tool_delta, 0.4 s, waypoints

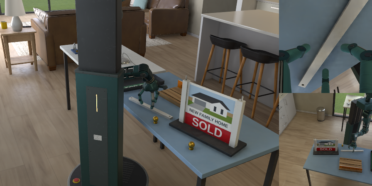R 90 851 1723, -1 100 0, -72 -1 -70, 80, tips 0 -48 152, 42 24 152, -42 24 152. Base. Camera 890, 1 41 91, 100 -3 0

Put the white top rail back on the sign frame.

R500501521500500500501t500500500i500500500m500500500 B500500500
